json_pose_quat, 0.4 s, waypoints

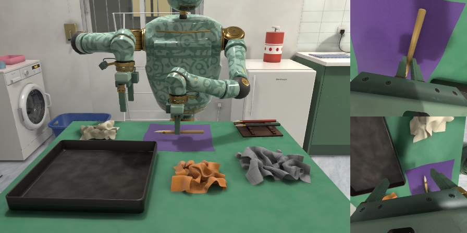R 539 -183 177, -1 -1 -100, -100 0 1, 110. L 470 -4 42, -1 0 -100, 100 0 -1, 12. Base. Camera 1461 57 479, -93 -7 -36, -7 100 -1
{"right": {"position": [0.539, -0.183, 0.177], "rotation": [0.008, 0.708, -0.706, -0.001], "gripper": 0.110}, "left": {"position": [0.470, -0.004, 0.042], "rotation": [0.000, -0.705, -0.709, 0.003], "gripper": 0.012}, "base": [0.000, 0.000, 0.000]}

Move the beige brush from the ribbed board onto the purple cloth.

{"right": {"position": [0.538, -0.183, 0.177]}, "left": {"position": [0.470, -0.004, 0.023], "rotation": [-0.002, -0.700, -0.714, 0.002], "gripper": 0.000}}
